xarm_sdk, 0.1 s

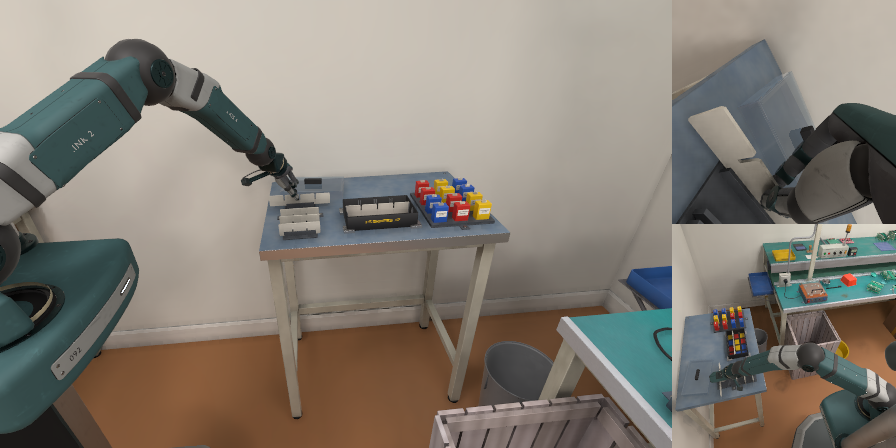R 396 656 40, 39 6 -92, 3 100 8, 0, tips 15 40 124, 16 53 126, 7 43 71. Base. Camera 475 -346 497, 4 87 -49, 100 -6 -3
arm.set_servo_cartesian([396.2, 655.6, 40.1, 175.0, 22.8, 176.5])
arm.set_gripper_position(0)
arm.move_thumb(14.9, 39.5, 124.3)
arm.move_index(16.3, 53.3, 125.9)
arm.move_middle(6.7, 43.4, 70.5)
base.move(0.0, 0.0, 0.0)

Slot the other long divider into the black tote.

arm.set_servo_cartesian([396.3, 655.9, 54.7, 175.0, 22.9, 176.5])
arm.move_thumb(15.5, 46.2, 122.3)
arm.move_index(17.3, 45.9, 123.5)
arm.move_middle(6.7, 43.4, 68.2)
base.move(-0.1, 0.0, 0.0)
